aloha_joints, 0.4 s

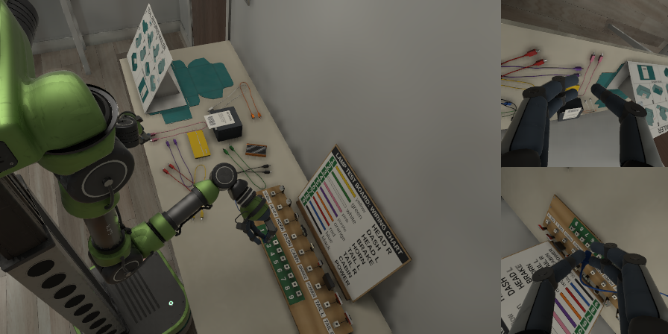R joints -5 -11 113 115 81 62, 425 -359 217, 4 -49 -87, -45 77 -46, 5, tips 0 -7 146, 12 17 147, -12 12 145. L joints -29 -30 120 -62 -95 -63, 340 257 167, 40 27 -88, 6 95 32, 18, tips 0 18 145, 12 -17 146, -12 -17 146. Torso joints 761. Base. Camera 37 -678 1252, 40 43 -81, 79 -60 7
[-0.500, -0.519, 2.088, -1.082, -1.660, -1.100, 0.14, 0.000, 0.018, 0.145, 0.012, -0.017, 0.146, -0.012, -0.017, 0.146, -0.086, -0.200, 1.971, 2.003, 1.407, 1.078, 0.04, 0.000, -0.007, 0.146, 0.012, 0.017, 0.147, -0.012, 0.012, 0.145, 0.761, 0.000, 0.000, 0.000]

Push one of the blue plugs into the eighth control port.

[-0.500, -0.519, 2.088, -1.082, -1.660, -1.100, 0.14, 0.000, 0.018, 0.145, 0.012, -0.017, 0.146, -0.012, -0.017, 0.146, 0.215, -0.163, 1.777, 2.064, 1.123, 1.446, 0.00, 0.000, 0.006, 0.140, 0.012, 0.017, 0.147, -0.012, -0.010, 0.135, 0.761, 0.000, 0.000, 0.000]
